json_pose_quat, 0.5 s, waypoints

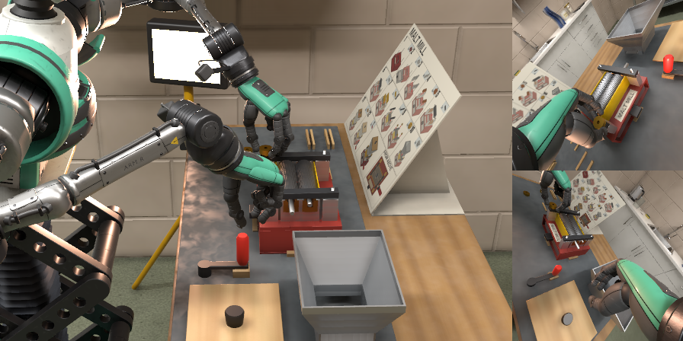R 414 -270 203, 0 0 -100, 82 57 0, 18, tips 15 31 124, 23 63 125, 6 64 125, -10 40 66, -21 39 60. L 454 67 146, -1 -2 -100, -86 51 0, 23, tips 15 -27 124, 24 -65 125, 7 -66 125, -10 -40 66, -21 -39 60. Base. Camera 385 -1298 858, 3 87 -49, 100 -4 0
{"right": {"position": [0.414, -0.270, 0.203], "rotation": [0.002, -0.465, -0.885, 0.001], "gripper": 0.018, "thumb": [0.015, 0.031, 0.124], "index": [0.023, 0.063, 0.125], "middle": [0.006, 0.064, 0.125], "ring": [-0.010, 0.040, 0.066], "little": [-0.021, 0.039, 0.060]}, "left": {"position": [0.454, 0.067, 0.146], "rotation": [0.012, 0.496, -0.868, 0.006], "gripper": 0.023, "thumb": [0.015, -0.027, 0.124], "index": [0.024, -0.065, 0.125], "middle": [0.007, -0.066, 0.125], "ring": [-0.010, -0.040, 0.066], "little": [-0.021, -0.039, 0.060]}, "base": [0.000, 0.000, 0.000]}

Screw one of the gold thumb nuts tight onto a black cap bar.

{"right": {"position": [0.415, -0.270, 0.203], "little": [-0.022, 0.039, 0.060]}, "left": {"position": [0.455, 0.067, 0.147], "rotation": [0.010, 0.674, -0.739, 0.008], "gripper": 0.001, "thumb": [0.018, -0.057, 0.113], "index": [0.022, -0.049, 0.120], "middle": [0.006, -0.051, 0.120], "ring": [-0.010, -0.040, 0.063], "little": [-0.021, -0.039, 0.057]}}
